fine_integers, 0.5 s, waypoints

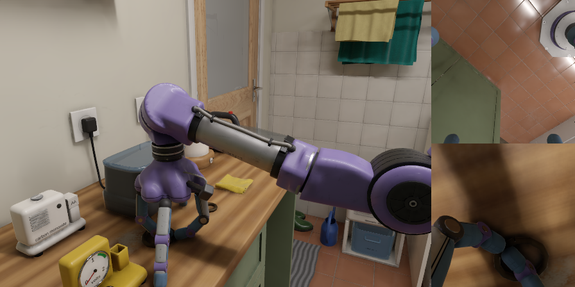R 718 -193 1, 0 0 -100, 91 42 0, 2, tips 0 -10 163, 136 0 165, 0 11 163, -136 0 166. L 444 405 245, 0 0 -100, 0 -100 0, 195, tips 0 110 179, 110 0 179, 0 -110 179, -110 0 179. Camera 389 250 379, 44 -85 -30, -89 -45 -2
71816,-19311,136,16895,26481,-42,171,0,-1022,16260,13596,-4,16516,5,1108,16279,-13595,-22,16577,44372,40546,24538,31414,10,-2,19540,0,10979,17881,10987,0,17877,0,-10986,17877,-10986,2,17877

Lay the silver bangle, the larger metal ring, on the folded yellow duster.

71700,-19381,2104,16912,26499,-41,0,0,-622,16060,12247,6,17376,4,436,15823,-12263,-18,17405,44383,40544,24532,31416,9,-11,19540,0,10979,17881,10987,0,17877,0,-10987,17877,-10987,2,17877
